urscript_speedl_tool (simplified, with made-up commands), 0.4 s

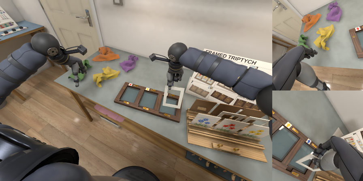R 186 449 420, 2 93 -37, 35 35 87, 0, tips 15 40 124, 24 53 125, 6 54 125, -10 42 56, -22 42 51. L -280 384 423, 1 99 -15, 6 -15 -99, 96, tips 15 12 123, 21 -106 124, 4 -106 125, -13 -107 122, -28 -104 102. Base. Camera 611, 0 75 66, 100 0 0

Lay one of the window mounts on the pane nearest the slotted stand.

right: speedl(in_tool([0.031, -0.019, 0.067, 0.06, 0.00, -0.01]), a=5)
right: rq_move(255)
right: set_thumb([0.000, 0.000, 0.000])
right: set_index([0.000, 0.000, 0.000])
right: set_middle([0.000, 0.000, 0.000])
right: set_ring([0.000, 0.000, 0.000])
right: set_little([0.000, 0.000, 0.000])
left: speedl(in_tool([0.000, 0.000, 0.000, 0.00, 0.00, 0.00]), a=5)
left: rq_move(0)
left: set_thumb([0.000, 0.000, 0.000])
left: set_index([0.000, 0.000, 0.000])
left: set_middle([0.000, 0.000, 0.000])
left: set_ring([0.000, 0.000, 0.000])
left: set_little([0.000, 0.000, 0.000])
set_base([0.000, 0.000, 0.000])
